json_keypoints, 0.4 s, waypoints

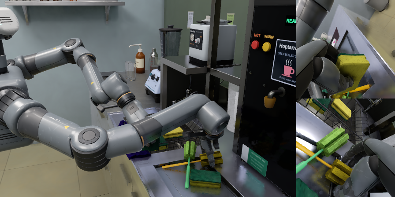R 656 -439 27, 18 -9 -98, 47 88 0, 56, tips 17 9 124, 27 81 125, 6 82 125, -13 40 66. L 457 -351 103, 44 -18 -88, 17 98 -12, 11, tips 17 -33 123, 25 -60 124, 6 -61 124, -13 -57 121. Camera 89 -1052 519, 44 84 -32, 88 -47 0
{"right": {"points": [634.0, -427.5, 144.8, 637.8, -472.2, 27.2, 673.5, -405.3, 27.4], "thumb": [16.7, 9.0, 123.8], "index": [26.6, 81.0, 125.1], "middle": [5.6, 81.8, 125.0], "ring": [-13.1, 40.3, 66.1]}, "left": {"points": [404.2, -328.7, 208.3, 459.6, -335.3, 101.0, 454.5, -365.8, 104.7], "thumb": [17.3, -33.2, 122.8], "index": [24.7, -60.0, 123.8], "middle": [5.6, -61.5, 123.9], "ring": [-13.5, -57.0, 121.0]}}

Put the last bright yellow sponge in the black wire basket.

{"right": {"points": [634.2, -426.9, 145.6, 635.8, -475.5, 28.1, 675.6, -401.6, 28.1], "thumb": [16.6, 7.1, 123.4], "index": [26.8, 85.9, 125.0], "middle": [5.6, 86.6, 125.0], "ring": [-13.2, 40.4, 65.2]}, "left": {"points": [402.9, -322.2, 212.0, 461.0, -334.8, 107.3, 457.6, -354.4, 109.7], "thumb": [17.3, -40.3, 120.7], "index": [24.8, -56.4, 123.0], "middle": [5.6, -60.2, 123.6], "ring": [-13.6, -56.6, 121.4]}}
